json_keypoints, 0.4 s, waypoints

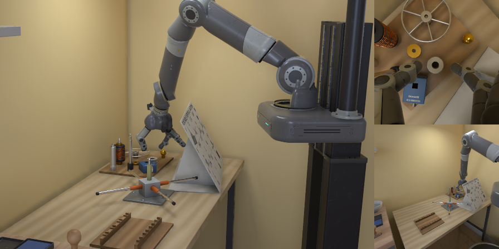R 514 -439 95, 15 -40 -90, -93 -38 1, 54, tips 0 -40 176, 30 123 159, 0 37 178, -30 125 157. Base. Camera 546 1617 656, -8 -97 -22, -100 8 2
{"arm": {"points": [495.9, -390.7, 203.6, 548.3, -425.2, 94.8, 479.9, -453.2, 95.9], "thumb": [0.0, -39.8, 175.8], "index": [30.3, 122.7, 158.8], "middle": [0.0, 37.5, 178.3], "ring": [-30.3, 124.8, 156.9]}, "base": [0.0, 0.0, 0.000]}

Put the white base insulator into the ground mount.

{"arm": {"points": [497.7, -385.0, 163.1, 550.1, -427.2, 57.1, 479.7, -450.3, 57.4], "thumb": [0.0, -39.2, 175.4], "index": [30.3, 125.3, 156.4], "middle": [0.0, 37.7, 178.3], "ring": [-30.3, 124.7, 157.3]}}
